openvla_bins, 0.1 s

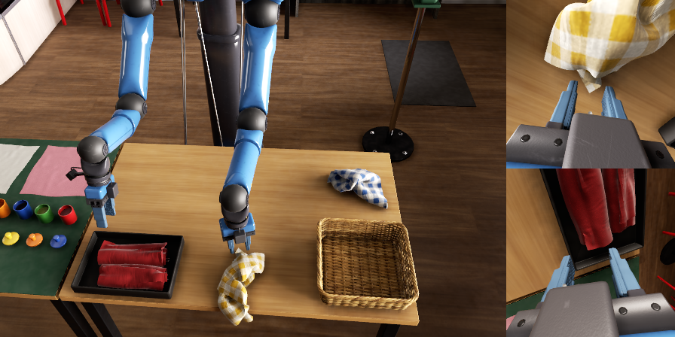R -433 144 1298, 0 88 48, -11 48 -87, 52. L -42 234 1329, 4 69 72, -97 19 -13, 38. Base. Camera 1156, -3 -70 -72

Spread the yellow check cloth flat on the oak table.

128 128 128 128 128 128 140 128 132 132 128 128 128 102 128 128 128
